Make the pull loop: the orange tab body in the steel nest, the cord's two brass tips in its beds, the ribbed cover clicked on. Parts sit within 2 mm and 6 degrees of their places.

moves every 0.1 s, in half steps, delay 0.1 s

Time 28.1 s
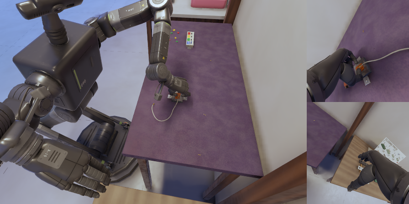C551 R455608281500600500597500474096t515488623i521606624m504606625r487607622l472604602e379609257 L527668391505595532402500517008t517469607i518436608m507456568r490460560l478459555e506582449

L500488504497500499500r500500502
L500478509494500501500m500500503r500500504l501501504
L501478513487500501500t500497499i500502499l501500502
L500484515484500503500t501500500i500501500e494494545
Lt500498499i500502499e495496528
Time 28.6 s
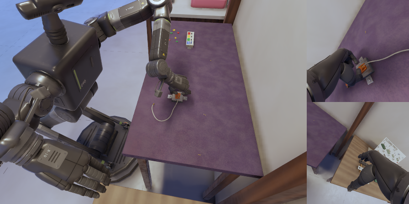C551 R455608281500600500597500474096t515488623i521606624m504606625r487607622l472604602e379609257 L528665392505596526402500517006t517468606i518437607m507456574r490460565l479461559e505581456

Lt500501500i500500501
L499498503498500501500
Lt500501501
L499498503
Li500500499
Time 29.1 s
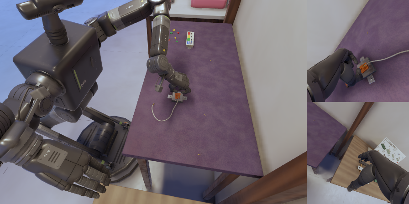C551 R455608281500600500597500474096t515488623i521606624m504606625r487607622l472604602e379609257 L528664393504597522402500517006t518468606i518437608m507456574r490460566l479461559e504580458

hold
hold
hold
hold
hold
